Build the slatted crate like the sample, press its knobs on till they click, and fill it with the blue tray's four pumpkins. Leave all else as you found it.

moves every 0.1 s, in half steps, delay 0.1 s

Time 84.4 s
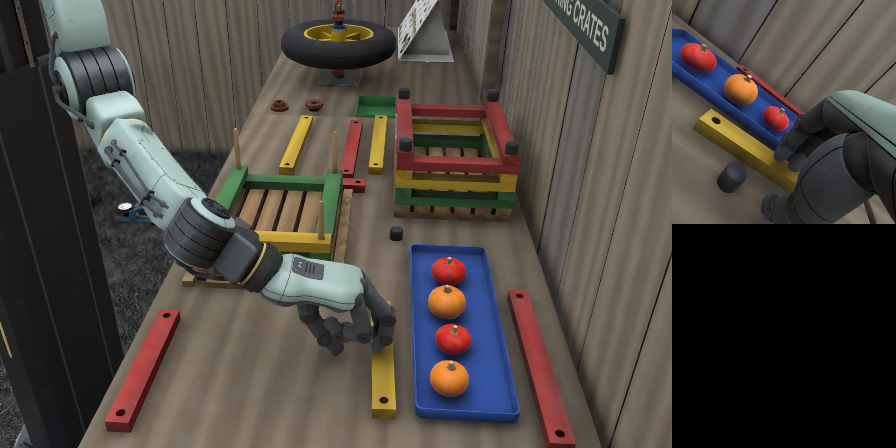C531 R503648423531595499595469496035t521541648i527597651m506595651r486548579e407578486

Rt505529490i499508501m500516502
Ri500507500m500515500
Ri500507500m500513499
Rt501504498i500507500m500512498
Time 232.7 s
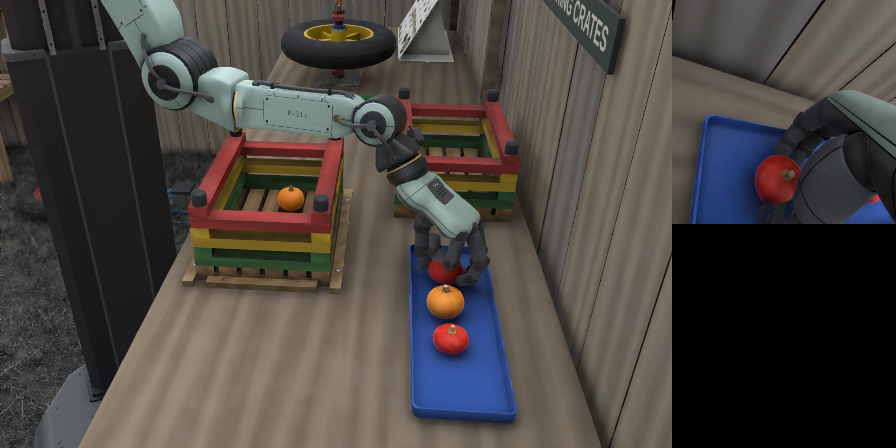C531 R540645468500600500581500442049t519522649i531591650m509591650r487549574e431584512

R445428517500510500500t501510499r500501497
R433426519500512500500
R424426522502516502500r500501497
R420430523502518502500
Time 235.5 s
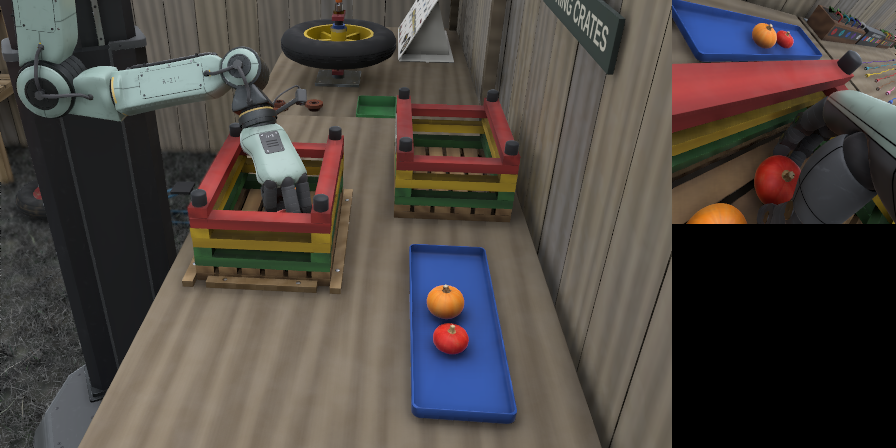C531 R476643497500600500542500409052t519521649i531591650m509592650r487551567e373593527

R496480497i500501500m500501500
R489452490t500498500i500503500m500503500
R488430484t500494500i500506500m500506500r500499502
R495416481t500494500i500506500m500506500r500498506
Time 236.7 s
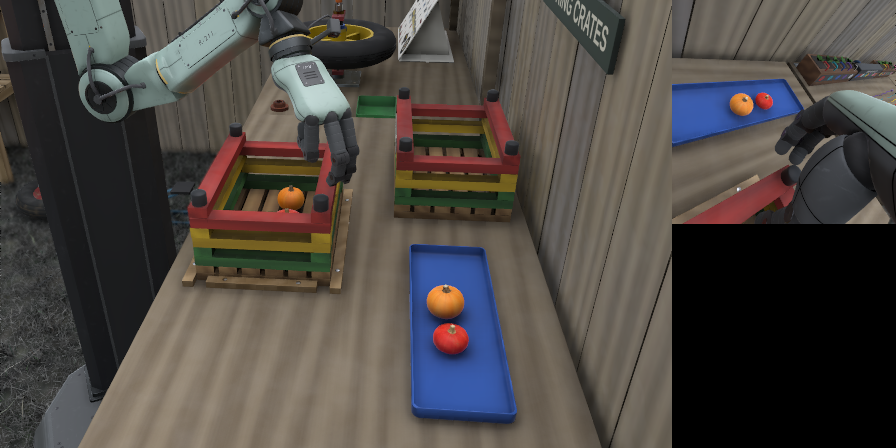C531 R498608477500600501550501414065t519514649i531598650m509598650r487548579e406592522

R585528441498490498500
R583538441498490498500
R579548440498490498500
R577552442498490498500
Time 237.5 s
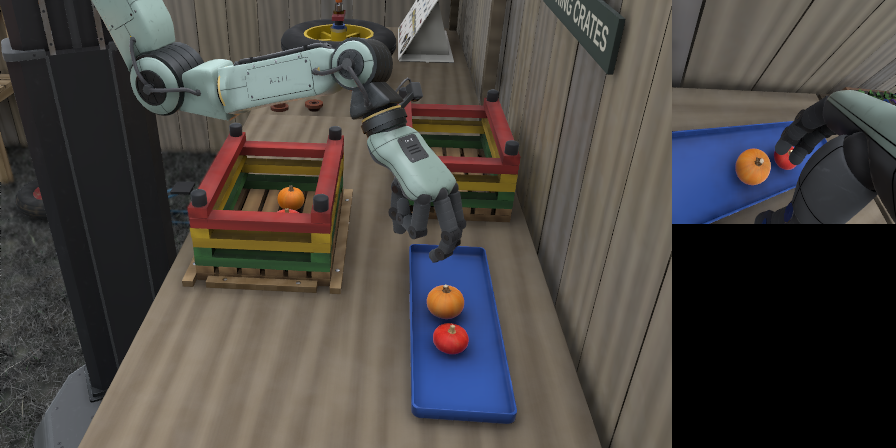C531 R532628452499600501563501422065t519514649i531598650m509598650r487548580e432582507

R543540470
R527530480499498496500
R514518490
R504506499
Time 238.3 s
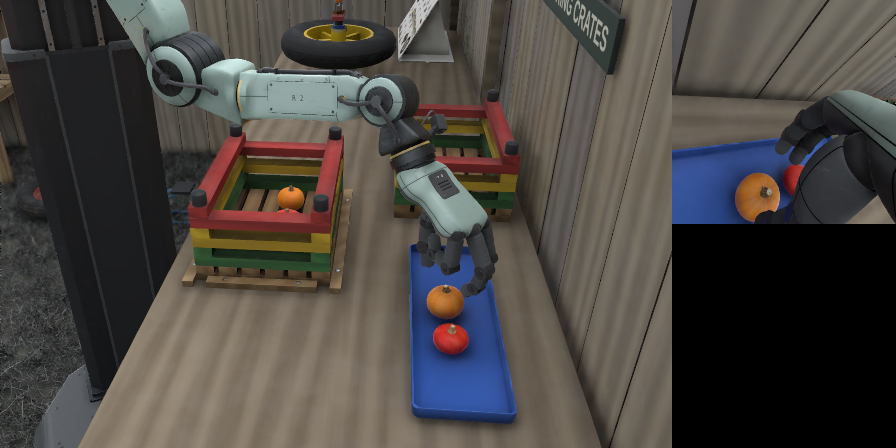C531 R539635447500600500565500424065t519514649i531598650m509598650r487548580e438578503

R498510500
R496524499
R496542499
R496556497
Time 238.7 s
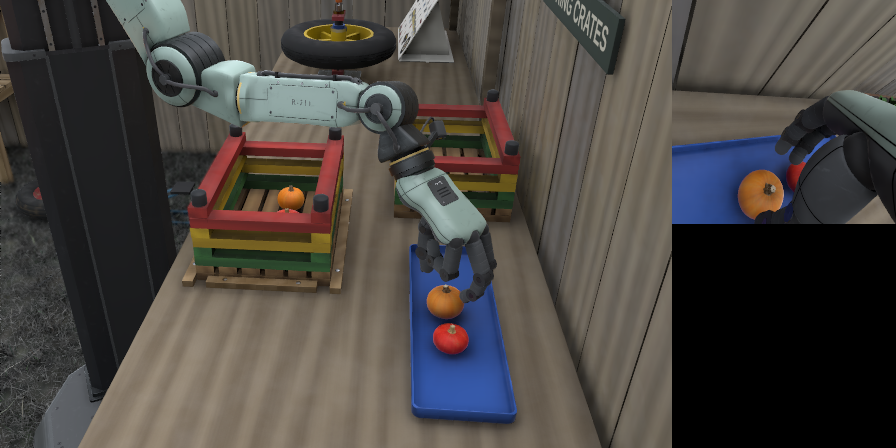C531 R539640447500600500565500424065t519514649i531598650m509598650r487548580e438578503

R498550498
R500532500
R500514502
R498504502
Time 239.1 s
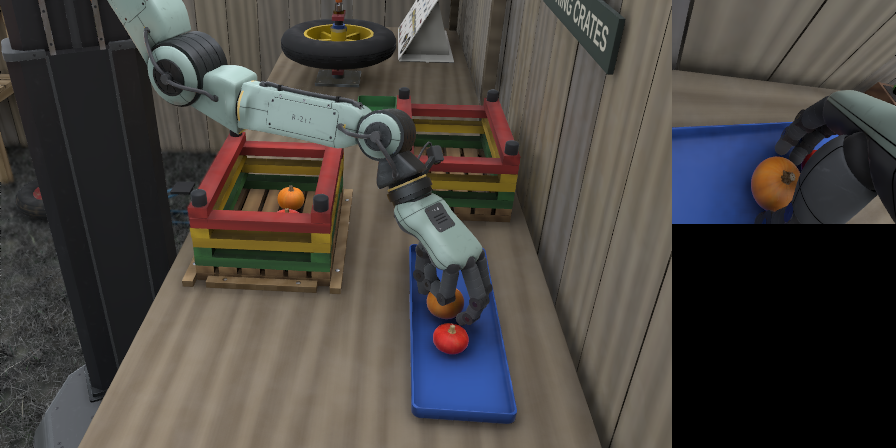C531 R539648446500600501565501424065t519514649i531598650m509598650r487548580e439578503

hold
hold
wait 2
Rt500503500i500497500m500497500
Rt500506500i500494500m500494500
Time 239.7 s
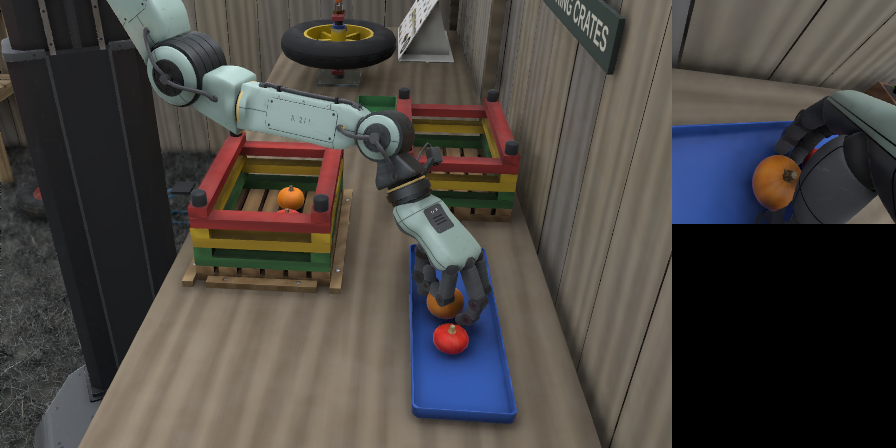C531 R538648446500600500565500424064t519514649i531598650m509597650r487548580e438578503

Rt500509500i500491500m500491500
Rt500510500i500495500m500495500
Rt500504500i500494500m500495500
Rt500500499i499498500m500499500
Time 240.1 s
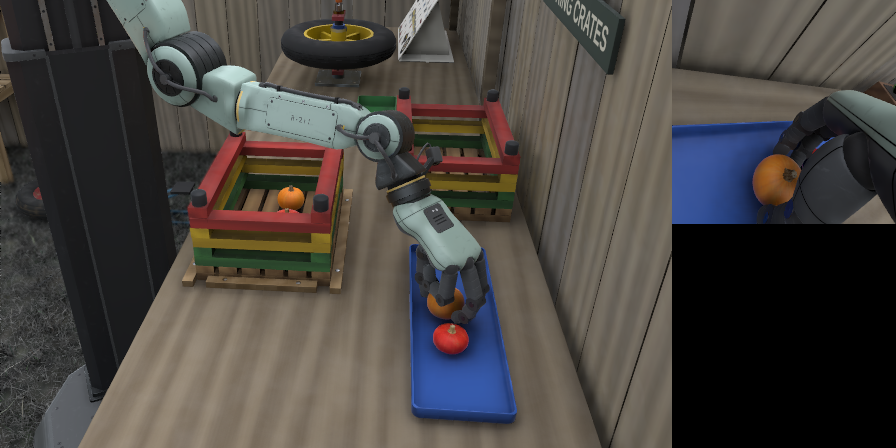C531 R538648446500600500565500424051t519521649i531591650m509591650r487548580e438578503

Rt501504499i499496499m500497499r500500498
Rt501509499i499495499m499496499r500500496
R499494504t501511499
R494478513500502500500t501511499i500494499m500495499r500500496
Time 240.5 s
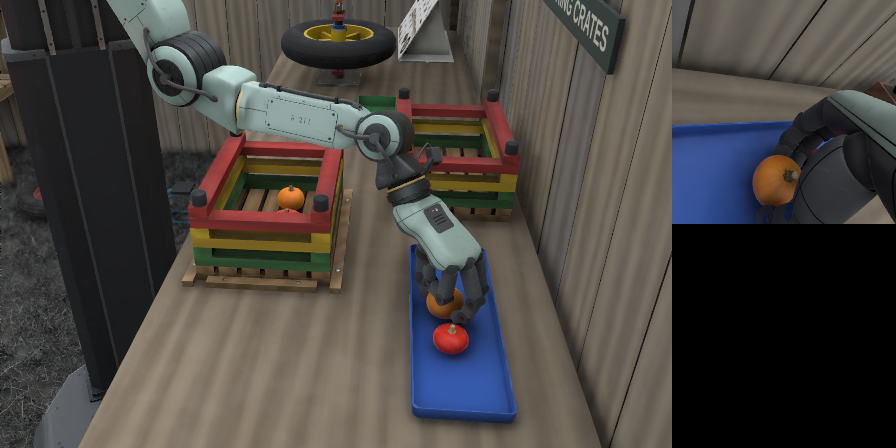C531 R538648446500600500565500424050t519521649i531590650m508589650r487548577e438578503

R486460524t501511499r500500497
R473448535500504500500r500500497
R462440543500506500500r500501497
R451436550500506500500
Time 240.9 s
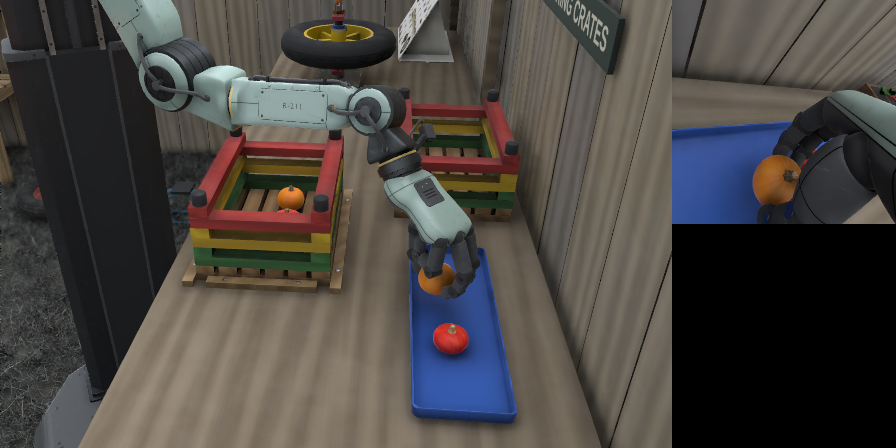C531 R533637454501600500562500422049t519521649i531590650m508589650r487549573e431583509

R444434553500506502500r500501497
R438436556502506502500
R433438557502506502500r500501497
R429442559502506502500
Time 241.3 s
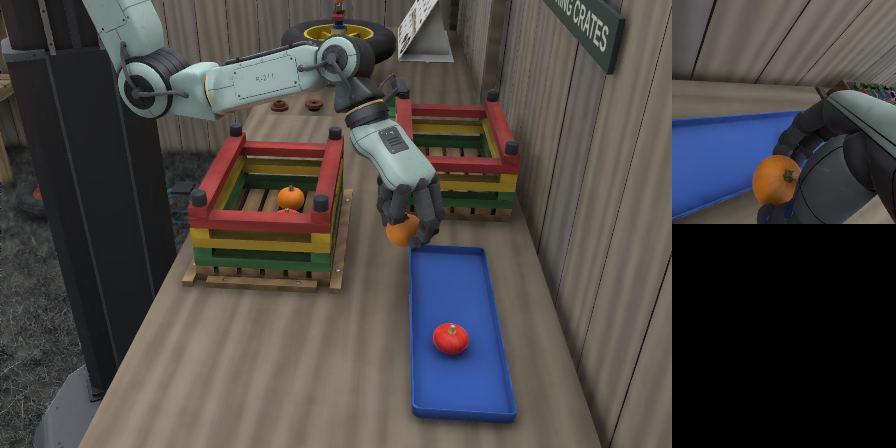C531 R519623466501600500558499419049t519521649i531590650m508589650r487550570e419589516

R427446560502506502500
R425452562502506502500i499494499r500502499
R422460564502506502500
R420470567500508502500
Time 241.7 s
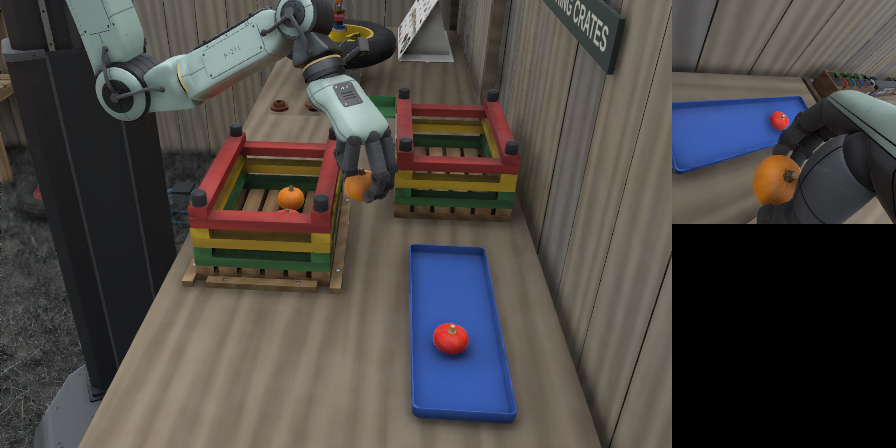C531 R503612480501600500554499416049t519521649i531590650m508589650r487552568e407592522

R422484570502508502500
R422500570502506502500
R424516568502506502500
R428534567502506502500
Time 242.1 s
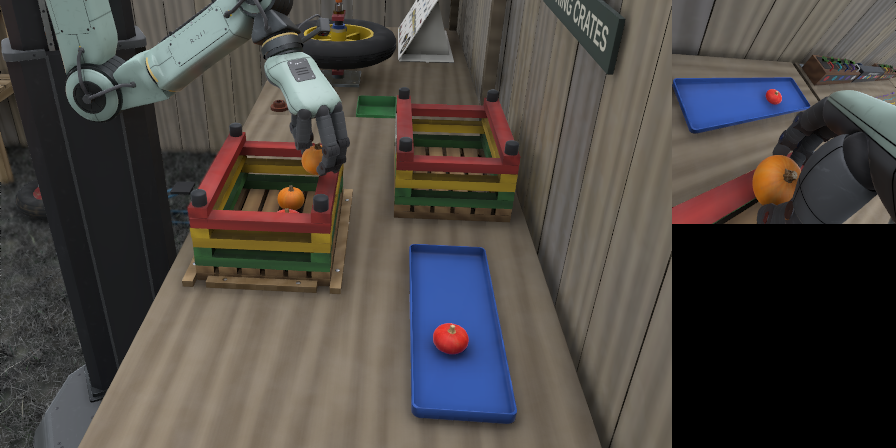C531 R486611495501600500549499413049t519521649i531590650m508589650r487552568e390594526

R433550563502506502500
R437562558502506502500
R442568552502506502500
R449572547
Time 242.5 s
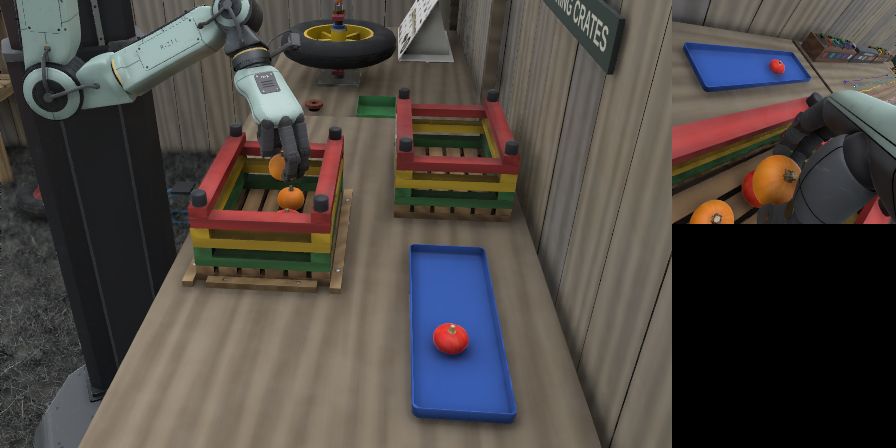C531 R472624508501600500545499411049t519521649i531590650m508589650r487552568e372593525

R456572540502504500500
R465566531
R479556523502502502500
R490542513
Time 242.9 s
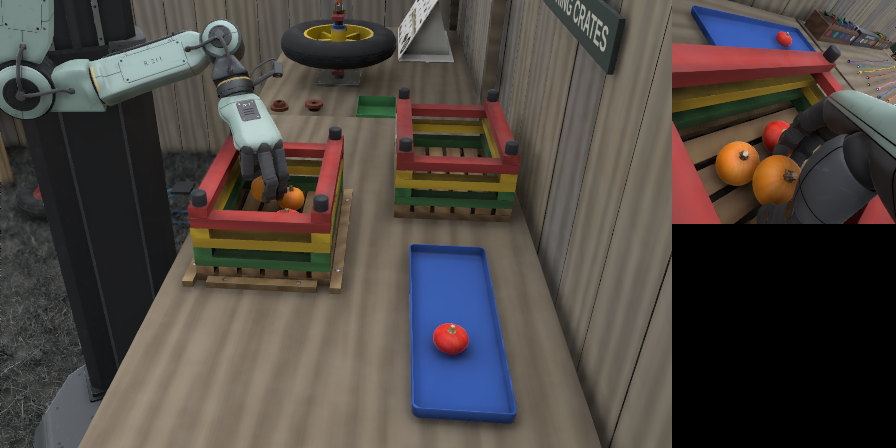C531 R464637515500600500543500410049t519521649i531590650m508589650r487552568e364591521

R497526508
R497512504
hold
hold
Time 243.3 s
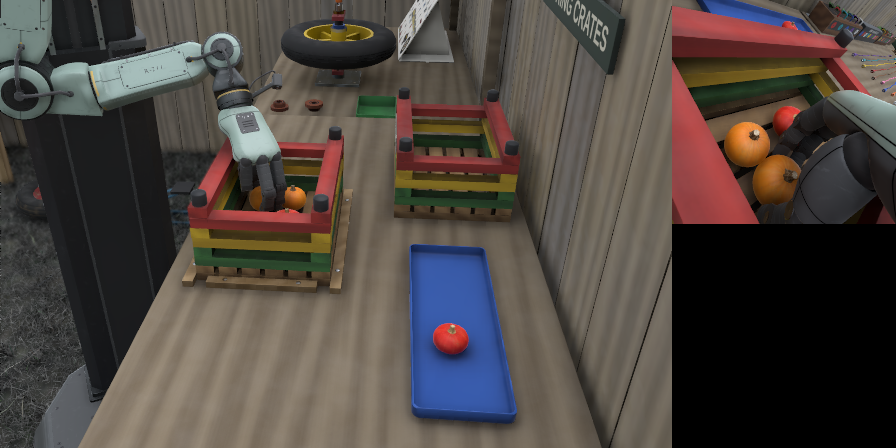C531 R464642516500600500543500410049t519521649i531590650m508589650r487552568e364591520

hold
Rt500507499i499497499m500497499
R502498500t500501500i500499500m500499500
Rt500499500i500501500m500501500
R500498498
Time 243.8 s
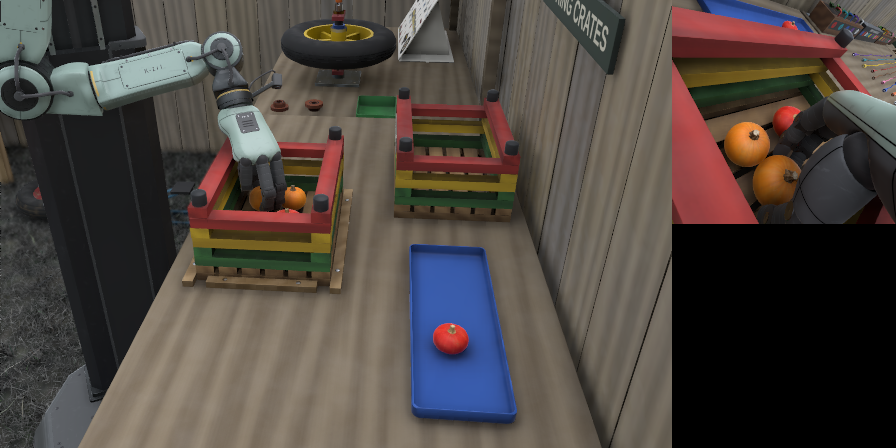C531 R464642516500600500543500410052t519520649i531591650m508590650r487552568e364591520

R502480498t500499500i500501500m500501500
R509456495i500501500m500501500
R520438485500498500500t500496500i500504500m500504500
R532430470i500504500m500505500r500499502
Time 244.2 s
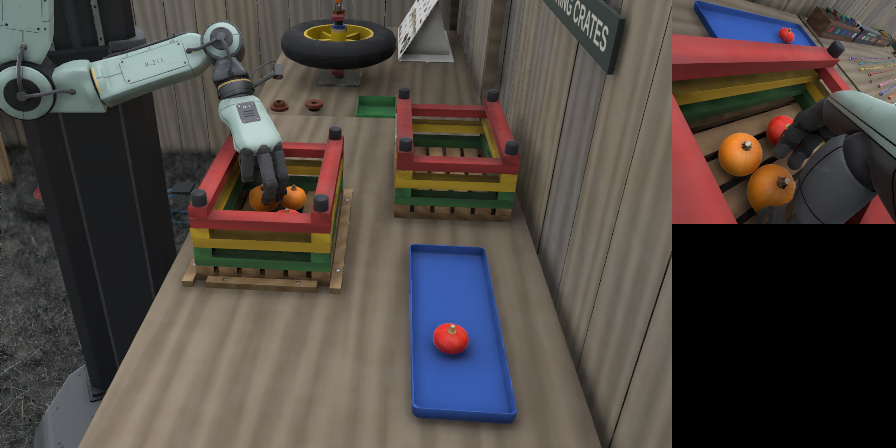C531 R466633514500600501543501410055t519518649i531592650m508592650r487552568e366591522

R542428457500496500500t500498500r500497507
R550430446498494500500r500497508
R559436440498494500500i499501500r500498508
R566446435498494500500r500499505
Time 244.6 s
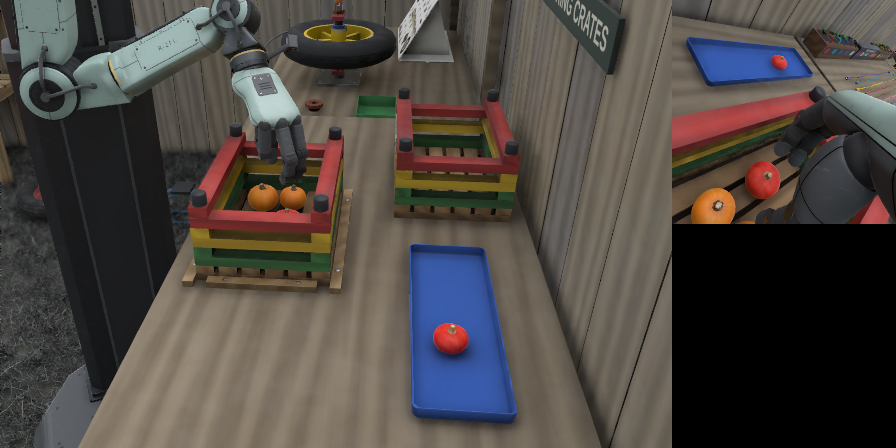C531 R477618503500600501547501412060t519516649i531595650m508595650r487549576e379594526

R573462429498494500500r500500504
R579478428498492500500r500500502
R579494426498492498500
R577504424498492498500
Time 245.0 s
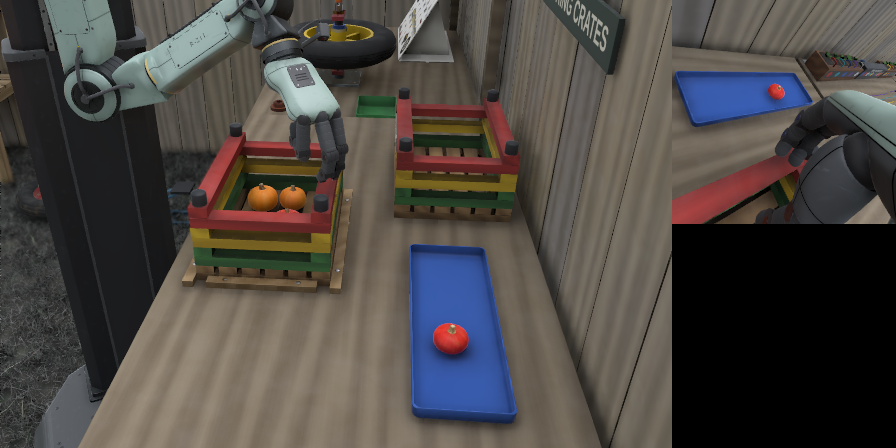C531 R493612487500600501552501415061t519516649i530596650m508595650r487549579e398594525

R574512421500492498500
R570520421500492498500
R568528419498492498500
R566532418498494498500
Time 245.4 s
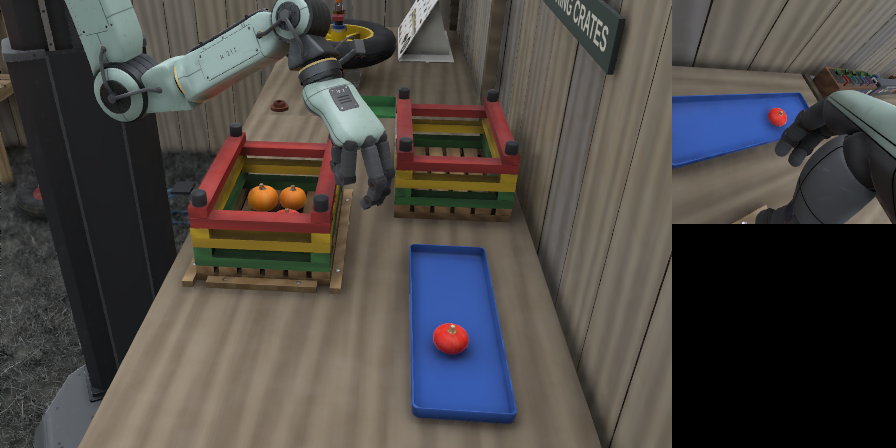C531 R507615472500600501557501418061t519516649i530596650m508595650r487549579e410592520

R562536420498494498500
R558540419498494498500
R556544419498494498500
R556544419498494498500
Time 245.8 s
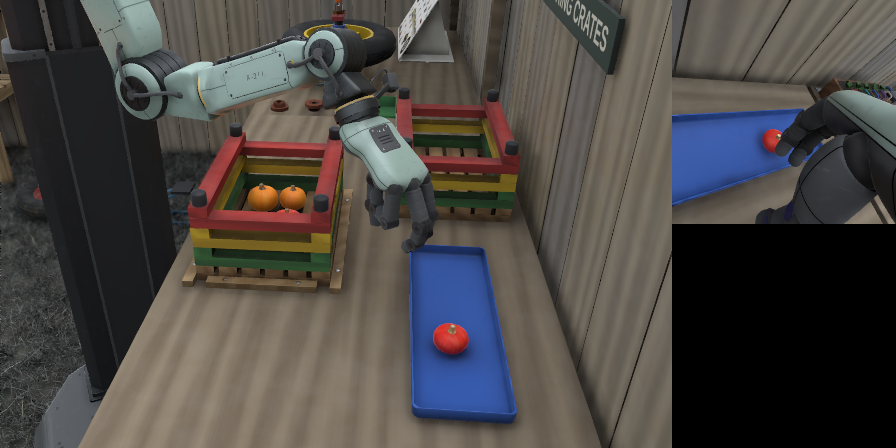C531 R520623453499600501561501421061t519516649i530596650m508596650r487549579e422587511

R553544423498496498500
R551544426498496498500
R546542434
R540538443498498498500
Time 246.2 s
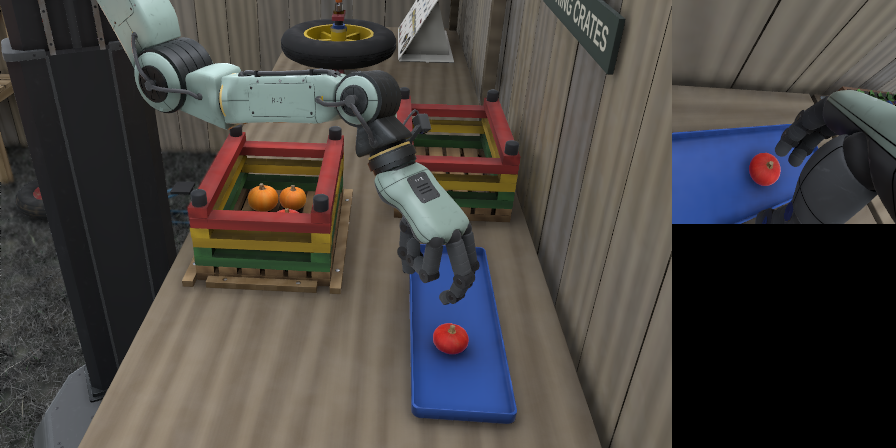C531 R533633433499600501564501423061t519516649i530596650m508596650r487549579e437577498

R528530458498498498500
R520522475
R510512489
R502506500
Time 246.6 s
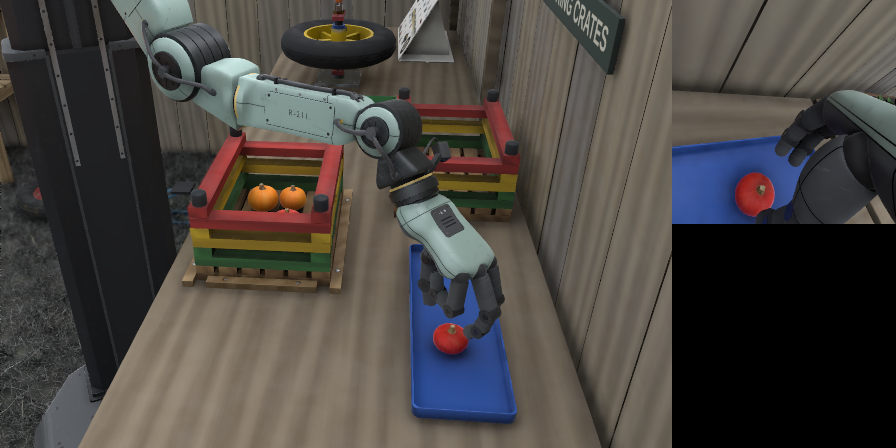C531 R538637426500600501565501424061t519516649i530596650m508596650r487549579e442572493

hold
hold
R501512504
R501526508
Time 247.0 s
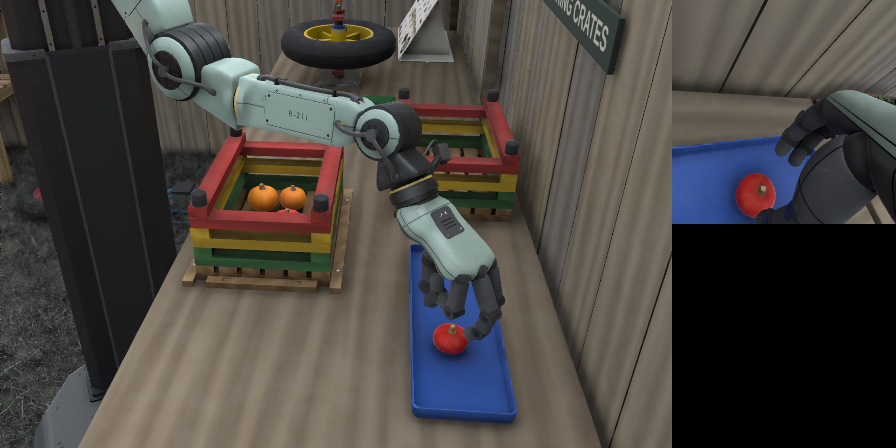C531 R538639427500600500565500424061t519516649i530596650m508596650r487549579e442572493

R499542510
R499550508
R499540504
R500524500
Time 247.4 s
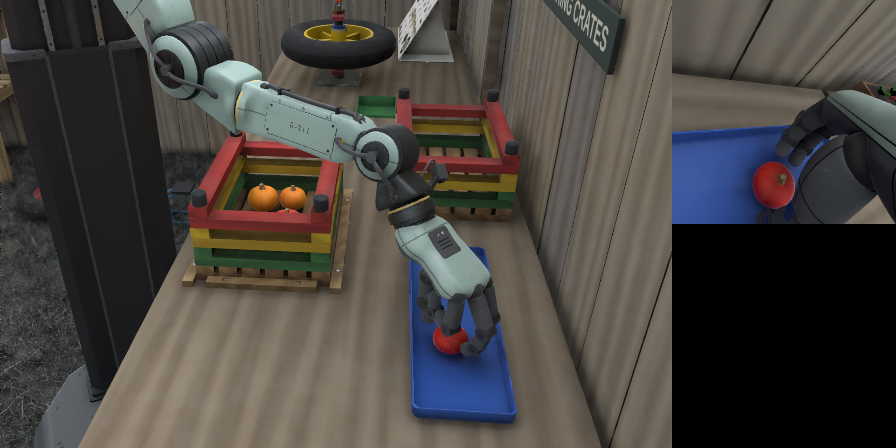C531 R538647428500600500564500424061t519516649i530596650m508596650r487549579e443572493

R500512500
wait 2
Rt500502500i500498500m500498500
R500500500t500505500i500495500m500495500
Rt500509500i500492500m500491500
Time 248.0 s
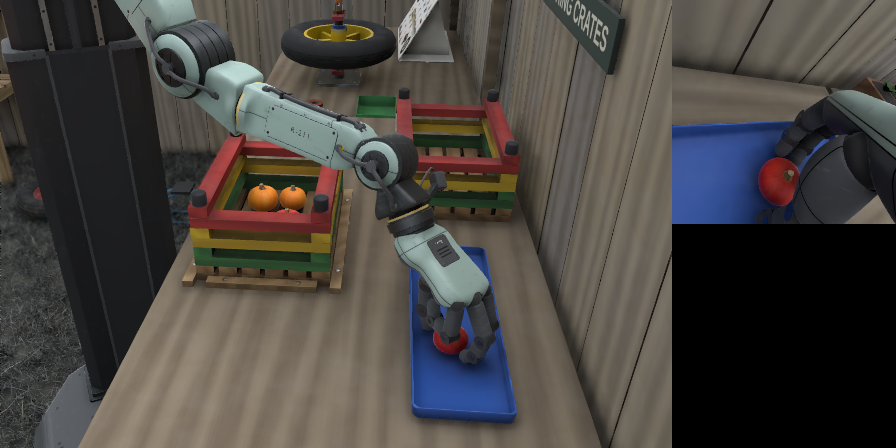C531 R538650428500600500565500424060t519516649i530596650m508595650r487549579e444571492

Rt500511500i500490500m500490500
Rt500505500i500495500m500495500
Rt500499500i500499500m499500500
Rt501503499m500498499
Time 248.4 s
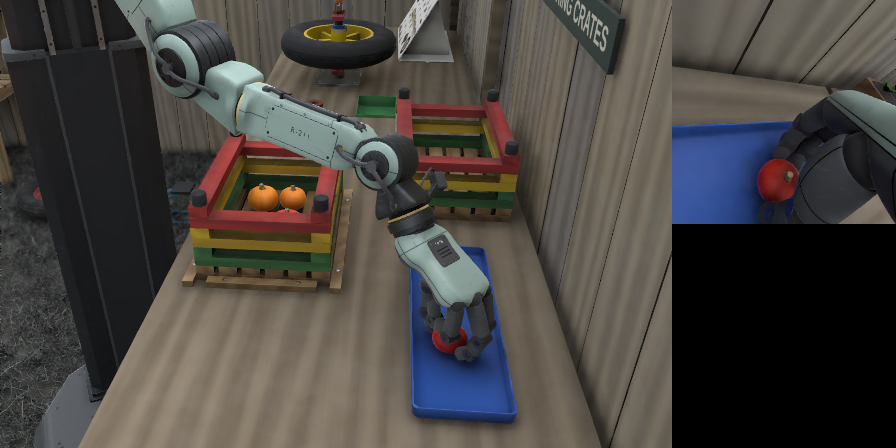C531 R538650428500600500565500424044t519524649i531587650m508587650r487549579e444571492

Rt501508498i500498499m500496498r500500497
R500496502t501511498i500496499m500495498
R494480511i500495499r500500496
R487462522500502500500m500494499r500500497
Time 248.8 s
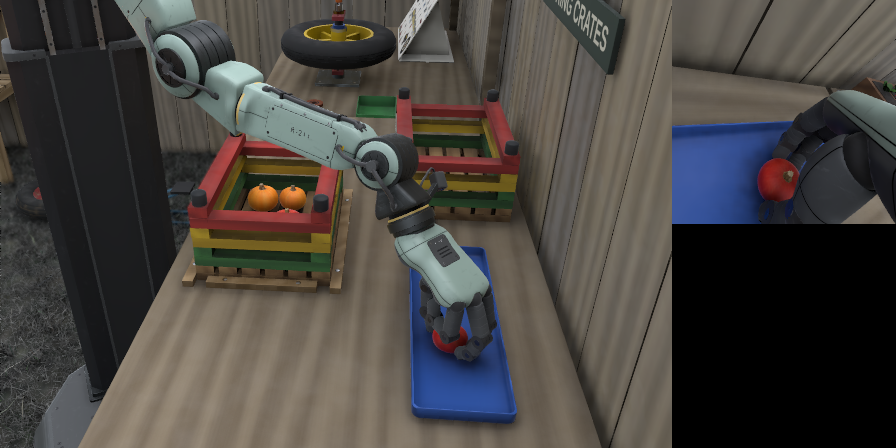C531 R538649428500600500564500424043t520525648i531587650m508587649r487549577e444571492

R477450533500504500500r500500497
R470448542500506500500r500500497
R465446548500506500500r500501497
R462442551502508500500
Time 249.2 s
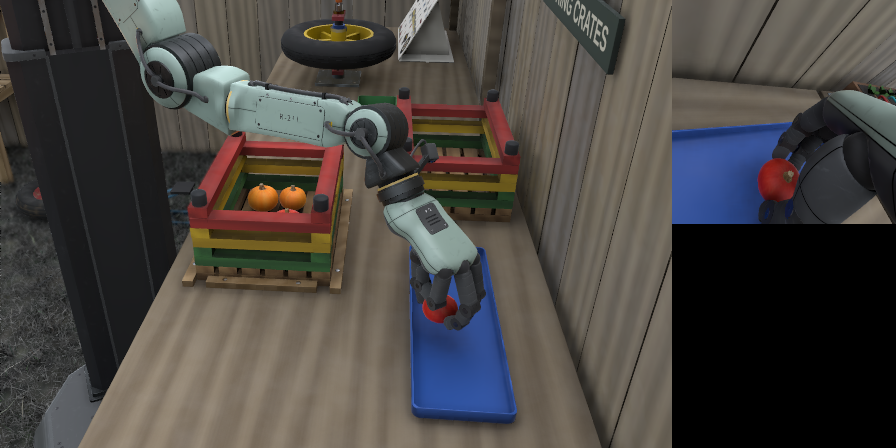C531 R532638436501600500562499421043t520525648i531587650m508586650r487549573e433580501

R458440557502508502500r500501497
R451438564500510502500
R446436569502512502500r500501497
R442438571502514502500
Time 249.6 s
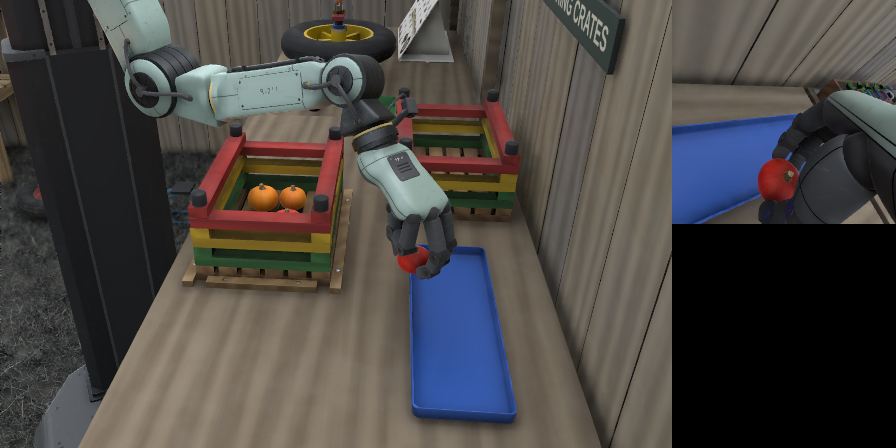C531 R522625450501600499556499417043t520525648i531587650m508586650r487550570e424586510

R440444570502514502500
R437450572502514502500t500510499r500501499
R433456573502514502500
R429466575502516502500
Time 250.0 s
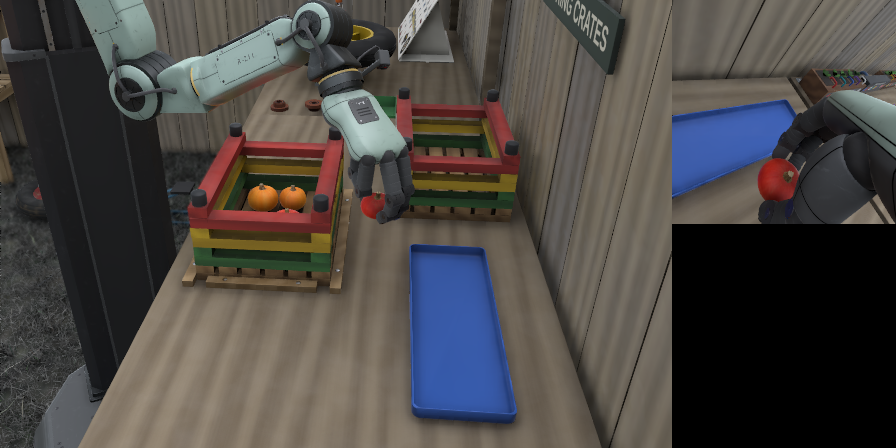C531 R511613463502600500548499412042t520525649i531587650m508586650r487551568e417590516

R425478574502516502500
R421496572501516504500
R418514565501516504500
R418534555502514502500
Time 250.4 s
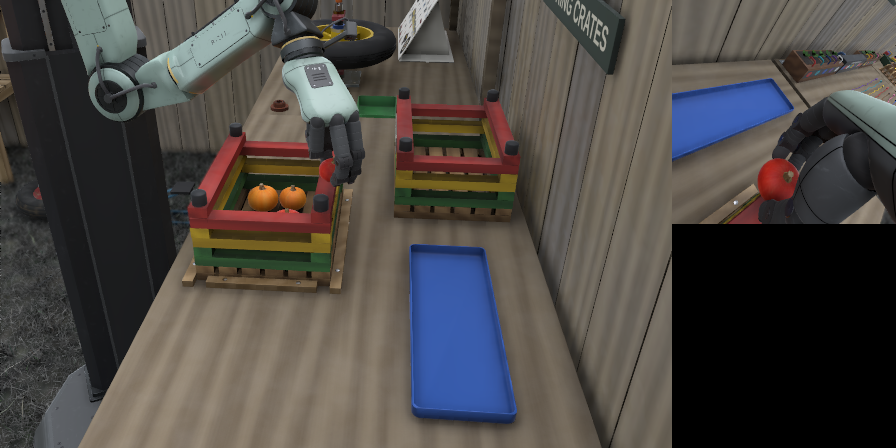C531 R494609480501600500537499407042t520525649i531587650m508586650r487552568e404593523

R419554547502514502500
R422568539502514502500
R427574532502512502500
R436576525500510500500
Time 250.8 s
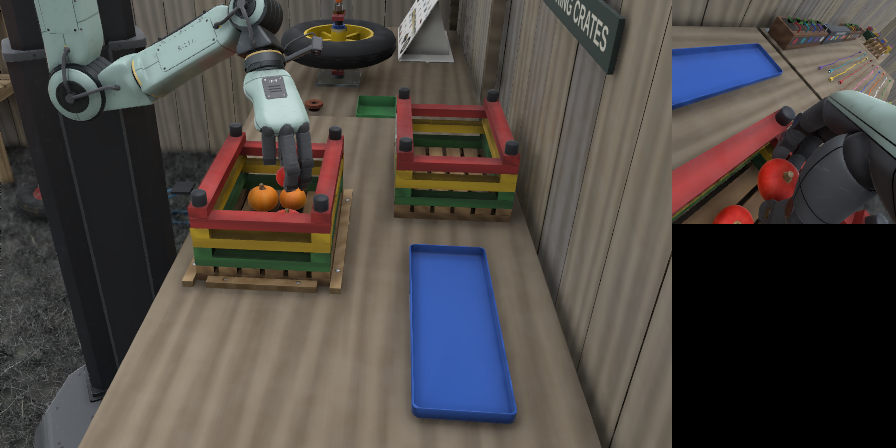C531 R475621492501600500526500403042t520525649i531587650m508586650r487552567e379594527

R447576517500510500500
R460574509502508502500
R475566505502506500500
R488550500500504500500
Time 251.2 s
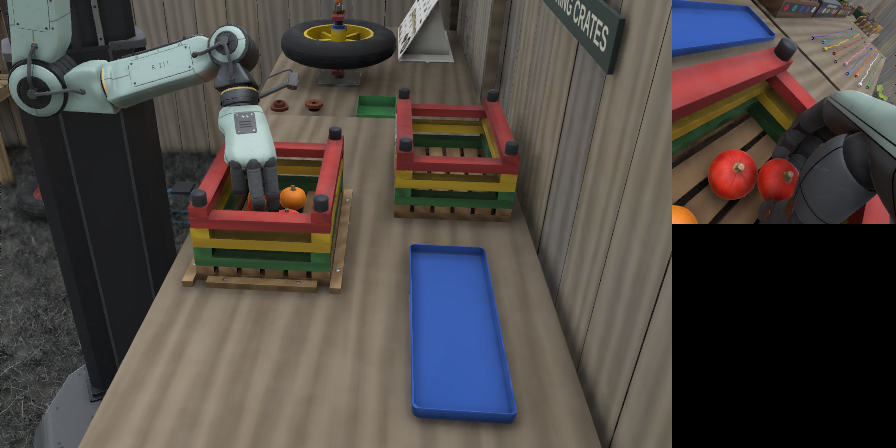C531 R464638495500600500519500402042t520525649i531587650m508586650r487552567e368592527

R498530498500502500500
R500514498
R500504500
hold
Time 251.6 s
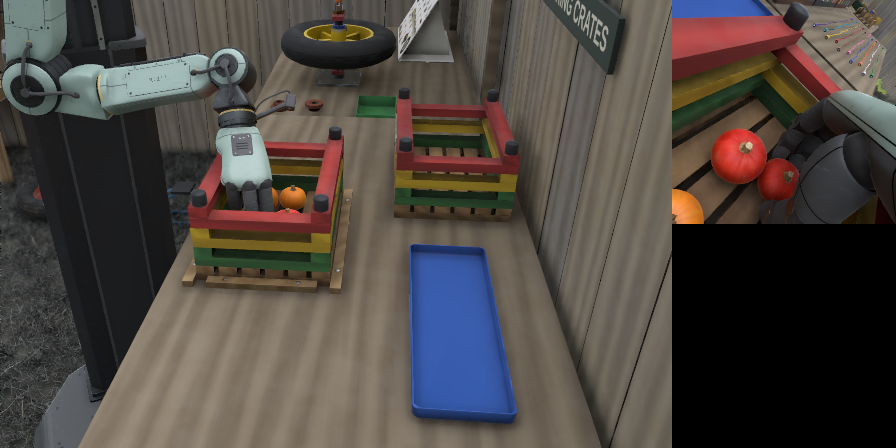C531 R463643495501600500518500402042t520525649i531587650m508586650r487552567e367592527

hold
R500498500t500506499i499497500m500497499
Rt500501500i500499500m500499500
R500500500t500499500i500501500m500501500
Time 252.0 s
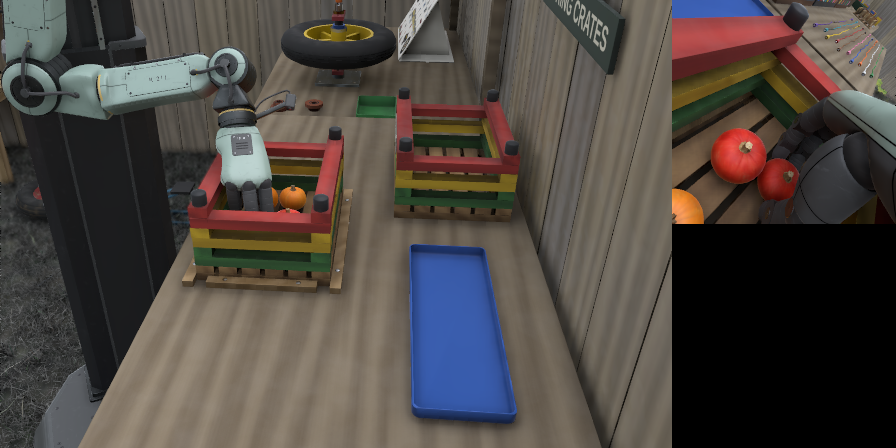C531 R463643495501600500518500402043t520524649i531587650m508587650r487552567e367592527

R500498500
R502480500500498500500t500499500i500501500m500501500
R506456501500494500500i500501500m500501500
R508436501500490500500t500496500i500504500m500504500
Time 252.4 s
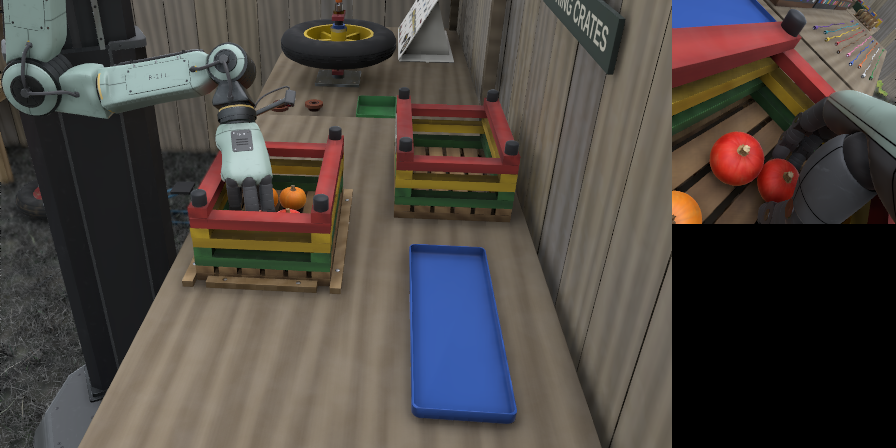C531 R464640495501600500519500402046t519523649i531588650m508588650r487552567e367592527

R512422502500486500500t500494500i500507500m500507500r500498504
R514414500500486502500i500505500r500499506
R517410496500486502500t500497500r500499506
R517408496500484500500r500499507
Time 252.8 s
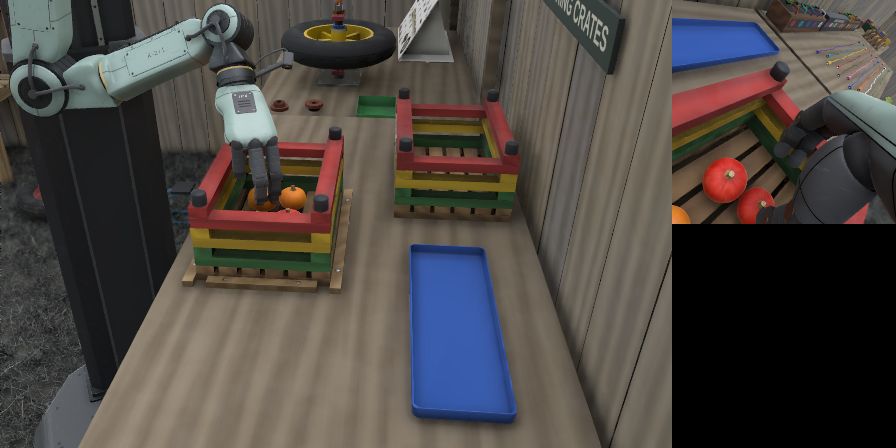C531 R466623495500600500529500404058t519518649i531594650m509594650r487550572e371592528

R517410496500484500500r500499506
R515420496500486500500r500499505
R513432496500488502500t500501500
R509452495500492502500
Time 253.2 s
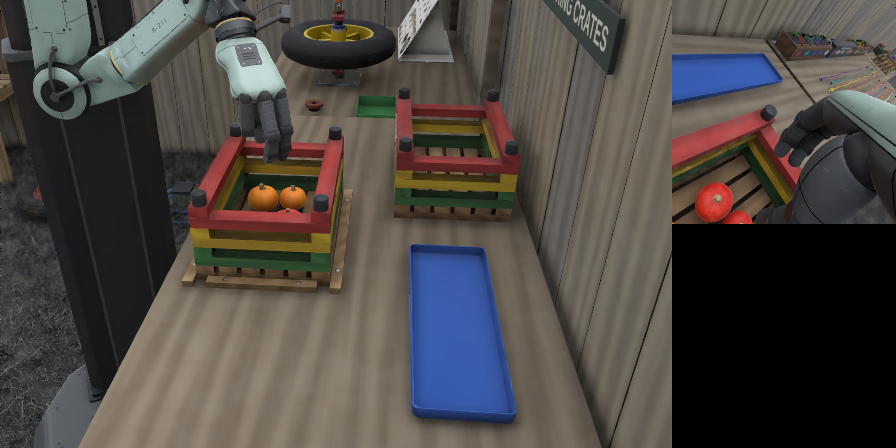C531 R470602494500600500541500409058t519517649i531594650m509595650r487549579e383594527

R506468497500496500500
R504484499500498500500
R500496500
hold
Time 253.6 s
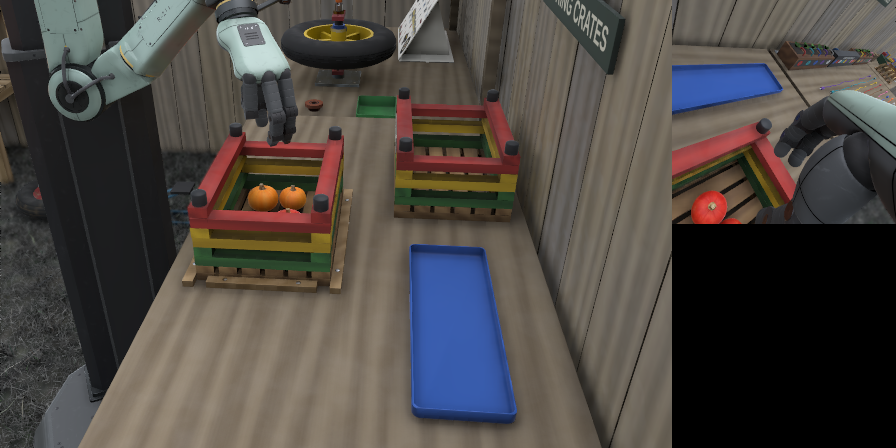C531 R471598493500600500543500410058t519518649i531594650m509595650r487549580e387594527

hold
hold
hold
hold
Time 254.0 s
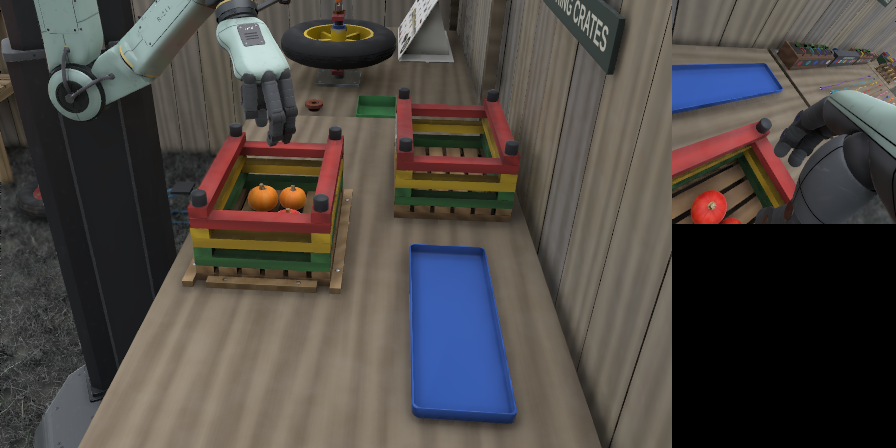C531 R471598494500600500543500410058t519518649i531594650m509595650r487549580e387594527

hold
hold
hold
hold
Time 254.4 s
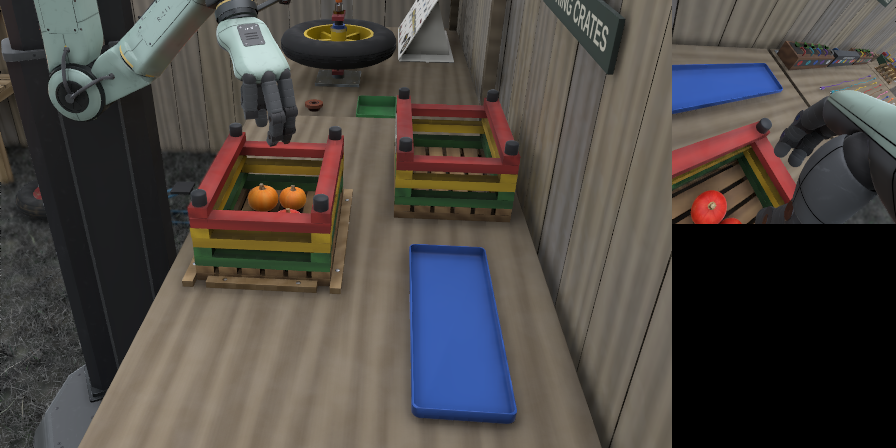C531 R471598494500600500543500409058t519518649i531594650m509595650r487549580e387594527

done
